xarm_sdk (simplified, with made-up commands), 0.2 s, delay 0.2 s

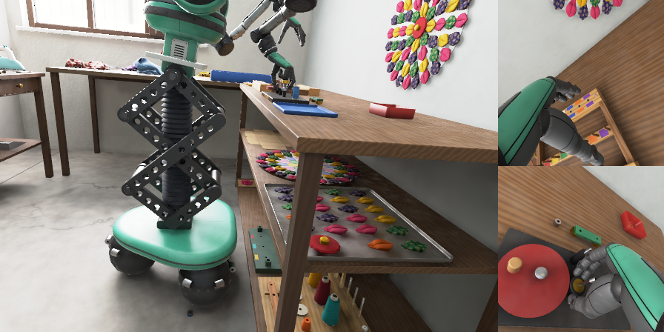R 378 71 849, 0 1 -100, 96 -30 0, 29, tips 15 24 124, 23 67 125, 6 68 125, -10 42 57, -22 41 52. L 468 392 1051, 0 0 -100, -100 0 0, 96, tips 15 12 123, 21 -106 124, 4 -106 125, -13 -107 122, -28 -104 102. Base. Camera 119 -1169 916, 12 94 -31, 99 -10 9
right.set_servo_cartesian([378.4, 70.9, 849.3, -179.8, -0.3, 72.8])
right.set_gripper_position(257)
right.move_thumb(14.7, 23.9, 124.5)
right.move_index(23.4, 67.3, 125.3)
right.move_middle(6.2, 68.4, 125.3)
right.move_ring(-9.9, 41.9, 57.3)
right.move_little(-22.1, 40.7, 51.6)
left.set_servo_cartesian([468.2, 391.9, 1050.8, 180.0, 0.0, -90.0])
left.set_gripper_position(850)
left.move_thumb(15.0, 12.0, 123.1)
left.move_index(21.1, -105.7, 124.2)
left.move_middle(3.9, -106.2, 125.3)
left.move_ring(-12.6, -106.9, 121.5)
left.move_little(-28.2, -104.4, 102.2)
base.move(0.0, 0.0, 0.0)

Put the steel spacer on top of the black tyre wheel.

right.set_gripper_position(337)
right.move_thumb(14.8, 20.4, 124.5)
right.move_index(23.5, 72.9, 125.3)
right.move_middle(6.2, 73.2, 125.5)
right.move_ring(-9.8, 39.8, 62.0)
right.move_little(-21.1, 39.0, 57.4)
left.set_servo_cartesian([468.1, 391.9, 1050.9, 180.0, 0.0, -90.0])
base.move(0.2, 0.0, 0.0)
